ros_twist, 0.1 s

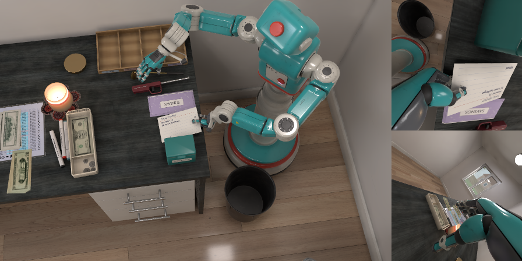R 419 -311 981, 41 -7 -91, 89 -16 42, 63, tips 10 -8 81, 14 69 82, 2 70 83, -8 70 80, -18 69 68. L 392 -147 784, 37 -88 -29, 8 -28 96, 0, tips 10 -27 82, 14 -32 82, 2 -32 83, -8 -30 80, -18 -31 71. Camera 912 260 2253, -31 -24 -92, -61 79 0

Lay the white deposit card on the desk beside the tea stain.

right_twist: {linear: {x: 0.000, y: 0.000, z: 0.000}, angular: {x: 0.00, y: 0.00, z: 0.00}}
right_gripper: {position: 0.063}
right_thumb: {thumb_x: 0.000, thumb_y: 0.000, thumb_z: 0.000}
right_index: {index_x: 0.000, index_y: 0.000, index_z: 0.000}
right_middle: {middle_x: 0.000, middle_y: 0.000, middle_z: 0.000}
right_ring: {ring_x: 0.000, ring_y: 0.000, ring_z: 0.000}
right_little: {little_x: 0.000, little_y: 0.000, little_z: 0.000}
left_twist: {linear: {x: 0.009, y: 0.000, z: -0.015}, angular: {x: 0.00, y: 0.00, z: 0.00}}
left_gripper: {position: 0.000}
left_thumb: {thumb_x: 0.000, thumb_y: 0.000, thumb_z: 0.000}
left_index: {index_x: 0.000, index_y: 0.000, index_z: 0.000}
left_middle: {middle_x: 0.000, middle_y: 0.000, middle_z: 0.000}
left_ring: {ring_x: 0.000, ring_y: 0.000, ring_z: 0.000}
left_little: {little_x: 0.000, little_y: 0.000, little_z: 0.000}
